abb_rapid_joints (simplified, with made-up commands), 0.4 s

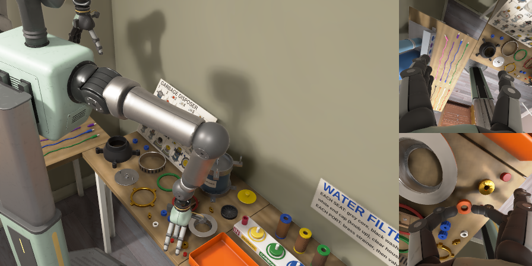R joints 23 90 -94 115 -21 -23 -93, 172 -463 25, 1 1 -100, -98 -20 -1, 23, tips 0 -23 129, 23 92 138, 0 18 131, -23 92 138. L joints 140 40 -127 114 -74 33 -114, 477 235 473, 0 0 -100, 0 -100 0, 126, tips 0 76 145, 23 -74 147, 0 -74 147, -23 -74 147. Torso joints 898. Base. Camera -635 -915 1201, 71 36 -60, 50 -86 7
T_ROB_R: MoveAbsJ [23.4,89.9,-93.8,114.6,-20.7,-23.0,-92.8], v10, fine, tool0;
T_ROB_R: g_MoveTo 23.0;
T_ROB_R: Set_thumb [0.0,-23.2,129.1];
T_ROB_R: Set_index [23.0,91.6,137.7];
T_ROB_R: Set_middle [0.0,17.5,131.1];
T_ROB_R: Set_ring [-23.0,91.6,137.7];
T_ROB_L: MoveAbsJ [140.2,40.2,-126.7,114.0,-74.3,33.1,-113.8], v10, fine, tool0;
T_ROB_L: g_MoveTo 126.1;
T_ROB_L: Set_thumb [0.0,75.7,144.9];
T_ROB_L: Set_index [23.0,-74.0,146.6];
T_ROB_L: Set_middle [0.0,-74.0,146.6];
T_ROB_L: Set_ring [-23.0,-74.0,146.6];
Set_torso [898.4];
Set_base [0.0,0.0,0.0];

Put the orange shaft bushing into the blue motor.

T_ROB_R: MoveAbsJ [30.0,95.8,-84.6,122.9,-37.6,-21.5,-81.9], v300, fine, tool0;
T_ROB_R: g_MoveTo 8.3;
T_ROB_R: Set_thumb [0.0,-13.1,124.1];
T_ROB_R: Set_index [23.0,88.2,140.0];
T_ROB_R: Set_middle [0.0,2.5,123.1];
T_ROB_R: Set_ring [-23.0,88.1,140.0];
T_ROB_L: MoveAbsJ [140.1,40.1,-126.7,113.9,-74.2,33.1,-113.8], v10, fine, tool0;
Set_base [0.1,0.1,0.0];
